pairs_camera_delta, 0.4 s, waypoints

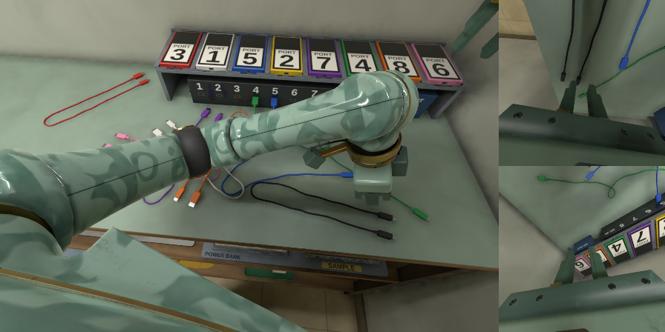R 320 -172 327, 11 32 94, -90 -37 23, 26. L 227 49 430, 38 59 71, 27 -81 52, 21. Base. Head 26 57. Camera 1285, 0 -54 -84

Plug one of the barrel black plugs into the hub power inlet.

R: position x=+0 y=+0 z=+0 | L: position x=+41 y=+38 z=+32 rotation rx=+0.4 ry=+1.8 rz=+2.1 | base forward=+0 left=+0 turn_left=+0.0
